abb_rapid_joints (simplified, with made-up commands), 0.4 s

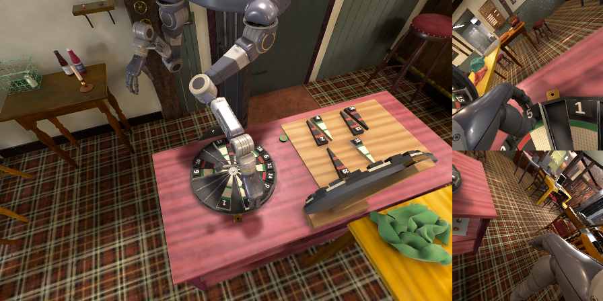R joints 91 21 -69 142 31 -107 4, 335 -267 184, 0 0 -100, 100 0 0, 96, tips 15 -12 123, 21 106 124, 4 106 125, -13 107 122, -28 104 102. L joints -22 64 92 75 -62 -41 -4, 569 435 55, 4 4 -100, -60 -79 -6, 21, tips 15 -28 124, 23 -64 126, 6 -64 125, -10 -43 56, -22 -42 50. Torso joints 600. Base. Camera 904 545 887, -49 -31 -82, -50 87 -3
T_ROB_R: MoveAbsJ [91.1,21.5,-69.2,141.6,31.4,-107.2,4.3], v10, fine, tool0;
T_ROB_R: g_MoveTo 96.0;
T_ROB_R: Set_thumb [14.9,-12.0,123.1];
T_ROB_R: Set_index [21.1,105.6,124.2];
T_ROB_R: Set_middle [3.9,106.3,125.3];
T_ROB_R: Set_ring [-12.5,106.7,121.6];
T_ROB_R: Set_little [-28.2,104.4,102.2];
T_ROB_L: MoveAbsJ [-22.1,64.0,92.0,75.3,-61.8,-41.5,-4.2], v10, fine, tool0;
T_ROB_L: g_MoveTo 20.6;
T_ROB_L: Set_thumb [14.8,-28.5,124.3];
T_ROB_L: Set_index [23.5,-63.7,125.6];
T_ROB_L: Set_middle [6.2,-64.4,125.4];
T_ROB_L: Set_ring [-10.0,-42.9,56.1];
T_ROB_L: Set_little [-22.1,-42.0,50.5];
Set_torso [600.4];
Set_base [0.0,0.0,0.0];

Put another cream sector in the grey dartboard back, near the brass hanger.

T_ROB_L: MoveAbsJ [-21.6,64.4,92.3,74.6,-62.4,-43.2,-4.0], v20, fine, tool0;
T_ROB_L: g_MoveTo 5.6;
T_ROB_L: Set_thumb [17.9,-51.8,116.5];
T_ROB_L: Set_index [21.6,-50.6,121.5];
T_ROB_L: Set_middle [5.4,-54.6,121.5];
T_ROB_L: Set_ring [-10.1,-42.8,56.0];
T_ROB_L: Set_little [-21.4,-41.2,50.8];
